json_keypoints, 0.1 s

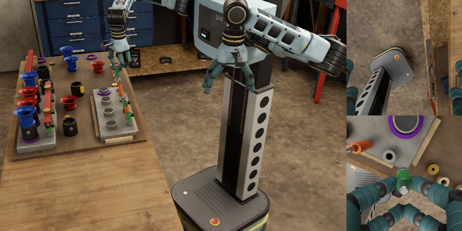R 384 -281 989, 0 -2 -100, 12 -99 1, 10, tips 18 -14 129, 19 13 130, -19 4 127, -19 -5 127. L 356 353 1170, 0 0 -100, 87 -50 0, 112, tips 19 66 131, 19 -66 131, -19 -66 131, -19 66 131. Base. Camera 1055 1071 1702, -48 -69 -54, -82 57 1
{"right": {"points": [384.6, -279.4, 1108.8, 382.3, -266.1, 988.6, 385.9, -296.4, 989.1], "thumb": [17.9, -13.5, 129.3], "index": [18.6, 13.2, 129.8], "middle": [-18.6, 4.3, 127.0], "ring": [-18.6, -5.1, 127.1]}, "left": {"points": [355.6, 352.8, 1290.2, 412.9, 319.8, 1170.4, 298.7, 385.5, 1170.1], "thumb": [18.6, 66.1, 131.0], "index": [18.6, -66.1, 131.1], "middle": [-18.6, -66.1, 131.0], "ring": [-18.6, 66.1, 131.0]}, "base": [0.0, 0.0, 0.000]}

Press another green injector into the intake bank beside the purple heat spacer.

{"right": {"points": [393.5, -254.2, 1100.3, 392.4, -244.9, 980.2, 394.8, -264.7, 980.4], "thumb": [18.4, 14.0, 113.3], "index": [18.6, -26.9, 99.8], "middle": [-18.6, -26.8, 102.0], "ring": [-18.6, 25.9, 102.1]}, "left": {"points": [355.4, 353.1, 1290.2, 412.5, 320.0, 1170.3, 298.4, 385.6, 1170.0]}, "base": [-0.1, 0.0, 0.000]}
